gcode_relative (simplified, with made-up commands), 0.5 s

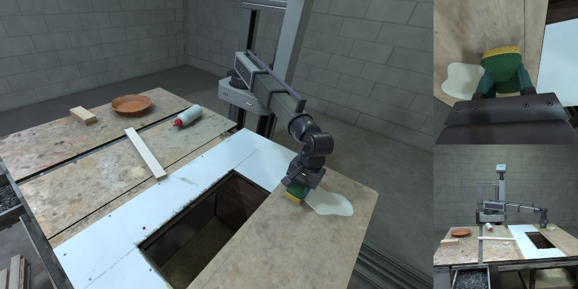R 493 557 19, 0 0 -100, 0 -100 0, 39. Camera 1059 650 552, -62 -50 -60, -66 75 6

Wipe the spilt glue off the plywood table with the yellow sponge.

G91 G1 X0.4 Y22.6 Z0.0 A0.0 B0.0 C0.0 S38.5
